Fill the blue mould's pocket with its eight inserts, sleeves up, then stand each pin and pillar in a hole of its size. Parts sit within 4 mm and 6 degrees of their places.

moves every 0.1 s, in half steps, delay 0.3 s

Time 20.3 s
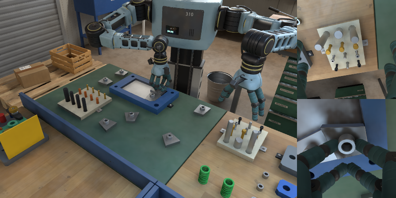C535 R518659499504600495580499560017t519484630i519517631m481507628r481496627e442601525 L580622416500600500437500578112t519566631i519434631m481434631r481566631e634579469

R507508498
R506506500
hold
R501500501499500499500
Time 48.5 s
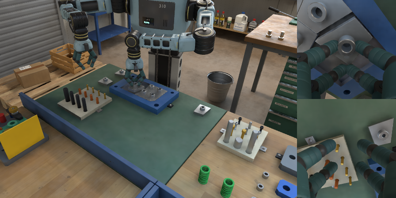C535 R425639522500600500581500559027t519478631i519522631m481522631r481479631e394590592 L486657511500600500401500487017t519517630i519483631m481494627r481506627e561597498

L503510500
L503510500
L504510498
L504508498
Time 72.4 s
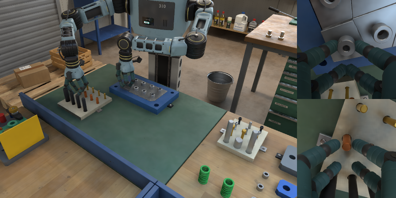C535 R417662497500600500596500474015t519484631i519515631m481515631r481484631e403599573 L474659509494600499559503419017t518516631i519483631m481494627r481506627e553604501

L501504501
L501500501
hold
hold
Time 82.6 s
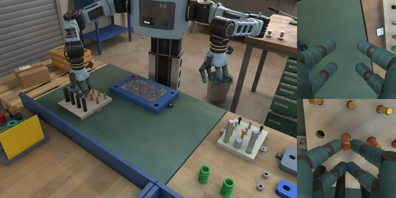C535 R425660491500600500587500450007t519488630i519511631m481506630r481495631e407599566 L567627463500600500559500419027t518521631i519478631m481479631r481521631e620587516

R594474516
R625486520e521502471
R644496524e530502462
R651498525
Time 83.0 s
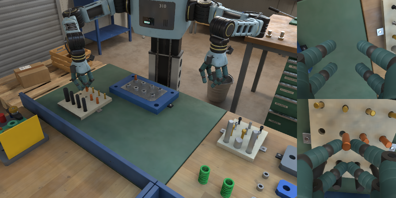C535 R429651492500600499587500450007t519488630i519511631m481506630r481495631e406596566 L567627463500600500559500419027t518521631i519478631m481479631r481521631e620587516

R654500525
R651500525
R645500525
R626500523
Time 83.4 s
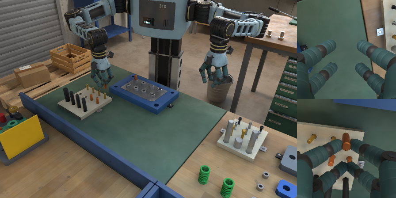C535 R452649496499600499587500450007t519488630i519511631m481506630r481495631e411597561 L567627463500600500559500419027t518521631i519478631m481479631r481521631e620587516

R593500517
R557502512
hold
hold
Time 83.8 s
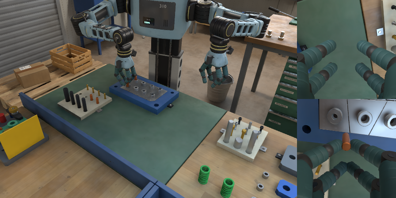C535 R478649500499600500587500450007t519488630i519511631m481506630r481495631e421599552 L567627463500600500559500419027t518521631i519478631m481479631r481521631e620587516

hold
hold
R500498503
R500500503
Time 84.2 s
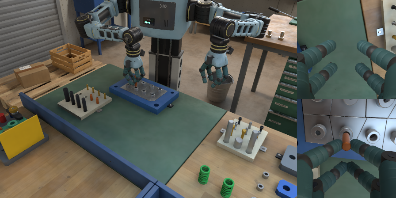C535 R485650501500600500587500450007t519488630i519511631m481506630r481495631e425600549 L567627463500600500559500419027t518521631i519478631m481479631r481521631e620587516

R499504501
R499510501
R499516501
R500520503
R499520501
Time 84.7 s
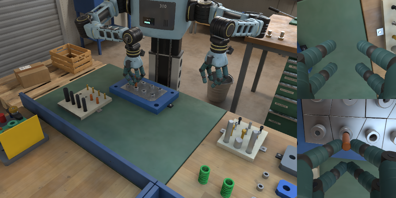C535 R485650501500600500587500450007t519488630i519511631m481506630r481495631e425600549 L567627463500600500559500419027t518521631i519478631m481479631r481521631e620587516

R499518501
R499512501
R499508504
hold
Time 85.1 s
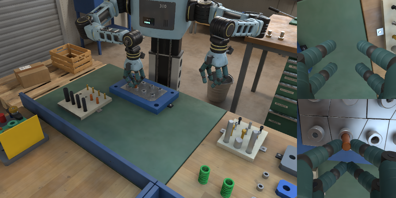C535 R485653501500600500587500450007t519488630i519511631m481506630r481495631e426601549 L567627463500600500559500419027t518521631i519478631m481479631r481521631e620587516

hold
hold
R500498503t500505499i500490496m500492496r500509496
R500494503t500502500i500497499m500497499r500503499
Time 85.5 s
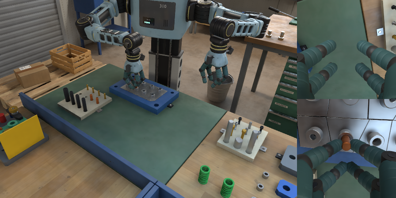C535 R485655501500600500587500450007t519488630i519511631m481506630r481495631e426602550 L567627463500600500559500419027t518521631i519478631m481479631r481521631e620587516

R500480503t500499500i500501500m500501500r500499500
R500466503t500497499i500503500m500503500r500497500e500480494
R496468502i500504500m500503500r500496500
R487480499t500497500
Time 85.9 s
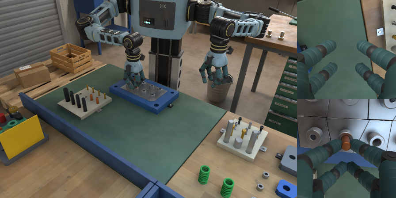C535 R485655501500600500587500450008t519488631i519511631m481507631r481495631e426602550 L567627463500600500559500419027t518521631i519478631m481479631r481521631e620587516

R460492490t500500501i500501500m500506500r500493500
R426496480
R387498469t500501500m500505500r500495500
R360498463r500497500
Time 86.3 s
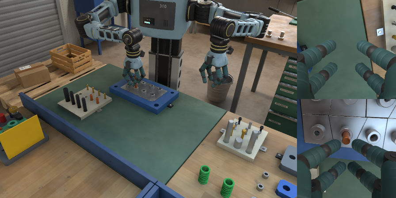C535 R485650501500600500587500450014t519485630i519515631m481509631r481491631e425599549 L567627463500600500559500419027t518521631i519478631m481479631r481521631e620587516

R345500458t500499500
R343500459
R348502458
R361508465e485486511
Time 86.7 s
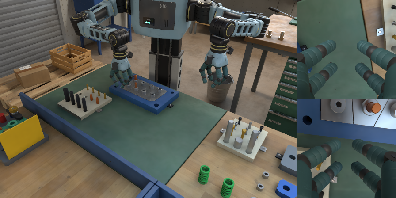C535 R468650496501600500587499450014t519485631i519515631m481515631r481485631e418598554 L567627463500600500559500419027t518521631i519478631m481479631r481521631e620587516

R394530473
R433552484
R467560494
R489554500
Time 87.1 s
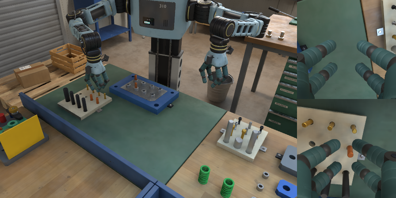C535 R442651487501600500587499450015t519484631i519515631m481515631r481485631e412597559 L567627463500600500559500419027t518521631i519478631m481479631r481521631e620587516

R499532501
hold
R501502501
R500500503
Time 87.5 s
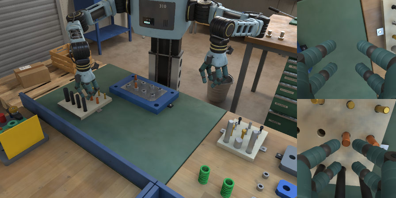C535 R433660485501600500587499450015t519484631i519515631m481515631r481485631e413599559 L567627463500600500559500419027t518521631i519478631m481479631r481521631e620587516

hold
Rt500505500i500496500m500496500r500505500
hold
Rt500505500i500496500m500496500r500505500
Rt500500499i500501500m500496500r500505500
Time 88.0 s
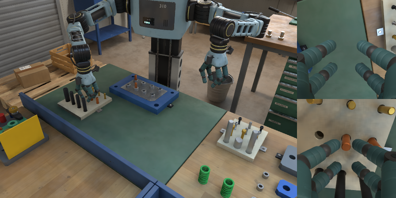C535 R433662485500600500587500450015t519484631i519515631m481515631r481485631e413600559 L567627463500600500559500419027t518521631i519478631m481479631r481521631e620587516

Rt500499500m500496500r500505500
Rm500496500r500505500
Ri500499500m500495500r500505500
hold
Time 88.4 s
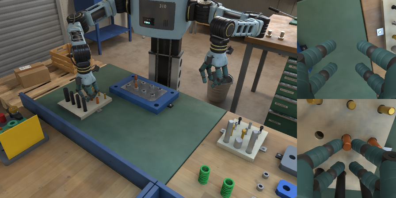C535 R433662485500600500587500450010t519488631i519514631m481511631r481490631e413600559 L567627463500600500559500419027t518521631i519478631m481479631r481521631e620587516

Rt500504499i500495499m500497499r500504498
Rt500507497i500490496m500492496r500509495
Rt500510496i500486494m500487493r500514493
hold
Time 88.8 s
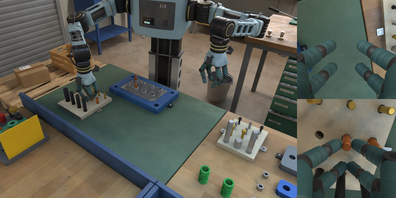C535 R433662485500600500587500450011t519487631i519514631m481508632r481494632e413600559 L567627463500600500559500419027t518521631i519478631m481479631r481521631e620587516

R500498503
R500490503
R500480503
R499460501
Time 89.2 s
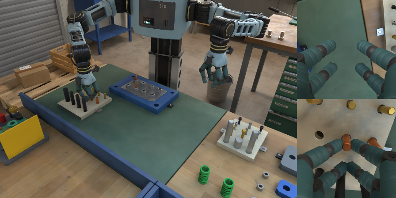C535 R433662485500600500587500450007t519489631i519512631m481506631r481495631e413600559 L567627463500600500559500419027t518521631i519478631m481479631r481521631e620587516

R503446503
R517442505500502500500
R539448508500504500500
R578466512500506500500
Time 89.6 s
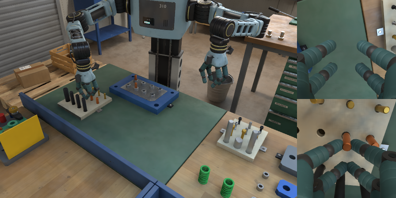C535 R433658485500600500587500450007t519489630i519512631m481506631r481495631e413599559 L567627463500600500559500419027t518521631i519478631m481479631r481521631e620587516

R613482516500506500500
R638492521500508500500e535500465
R650496523501510499500
R654498525501510499500
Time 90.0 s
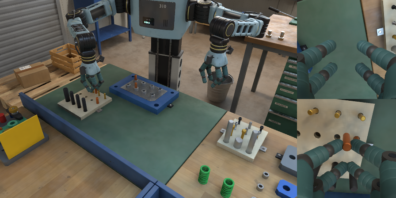C535 R442650486500600499585500448007t519489630i519512631m481506631r481495631e413596558 L567627463500600500559500419027t518521631i519478631m481479631r481521631e620587516

R654500525501508499500
R650500523500508500500
R640500522499508499500
R611500518500508497500
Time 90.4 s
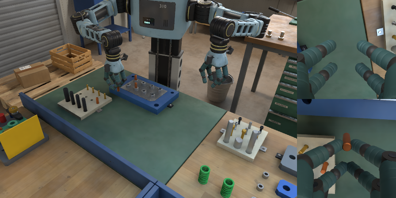C535 R468649490500600500582500443007t519489630i519512631m481506631r481495631e420597552 L567627463500600500559500419027t518521631i519478631m481479631r481521631e620587516

R577500514
R539500508
R514500505
hold
